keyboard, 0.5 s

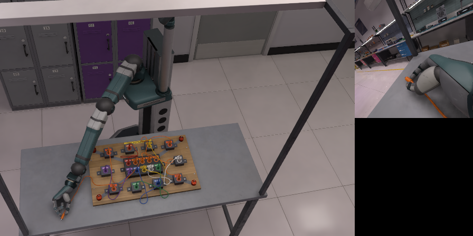R -394 1836 846, 28 41 -87, -95 0 -31, 3, tips 16 34 123, 16 59 123, 7 44 70. Base. Camera 1846, 8 77 63, 100 -10 0

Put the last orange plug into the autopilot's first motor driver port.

> a1 f4 s3 z12 thumb -2 -9 2 index -2 11 2 middle -1 0 2
